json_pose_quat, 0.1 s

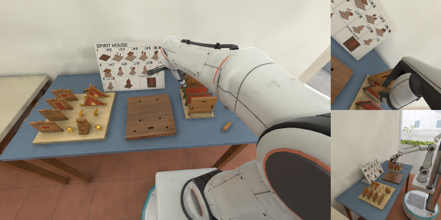R 574 13 161, 5 -36 -93, 99 -7 8, 3, tips 23 48 177, 22 82 179, 10 64 89, -15 61 79, -31 59 72. Base. Head -4 51. Camera 16 151 615, 63 -4 -78, -7 -100 0
{"arm": {"position": [0.574, 0.013, 0.161], "rotation": [0.151, 0.725, 0.663, -0.106], "gripper": 0.003, "thumb": [0.023, 0.048, 0.177], "index": [0.022, 0.082, 0.179], "middle": [0.010, 0.064, 0.089], "ring": [-0.015, 0.061, 0.079], "little": [-0.031, 0.059, 0.072]}, "base": [0.000, 0.000, 0.000], "head": [-0.069, 0.889]}

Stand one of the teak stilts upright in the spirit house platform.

{"arm": {"position": [0.583, 0.071, 0.160], "rotation": [0.200, 0.701, 0.665, -0.162], "gripper": 0.000, "thumb": [0.025, 0.067, 0.170], "index": [0.025, 0.062, 0.171], "middle": [0.009, 0.064, 0.089], "ring": [-0.015, 0.062, 0.079], "little": [-0.030, 0.059, 0.072]}}
